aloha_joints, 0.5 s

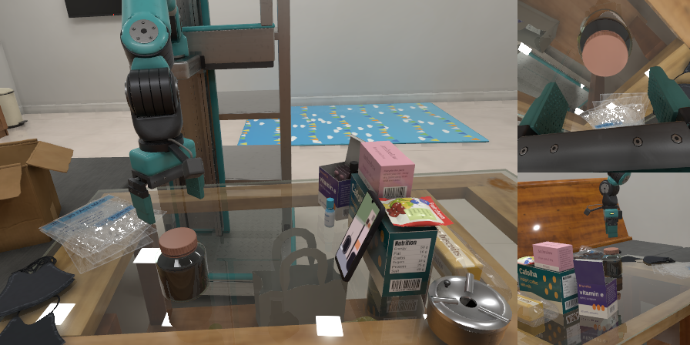R joints -16 63 77 0 40 143, 765 54 185, 0 0 -100, 80 -59 0, 94. Torso joints 562. Camera 1289 256 477, -91 -9 -41, -7 100 -5
[-0.280, 1.104, 1.337, 0.000, 0.699, 2.487, 1.00, 0.562]

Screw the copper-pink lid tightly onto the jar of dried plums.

[-0.279, 0.948, 1.519, 0.000, 0.676, 2.487, 1.00, 0.562]
